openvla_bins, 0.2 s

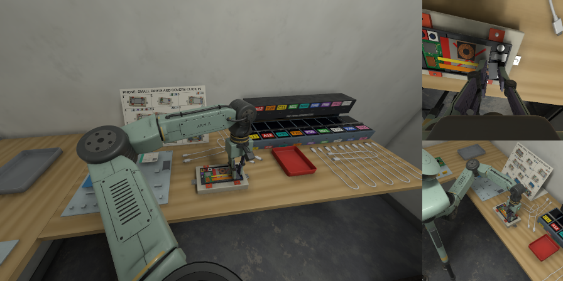R 101 121 588, 3 84 54, 95 -19 25, 20. Base. Camera 517, 0 -79 -62

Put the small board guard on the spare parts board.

128 130 129 128 128 127 43 128 128 128
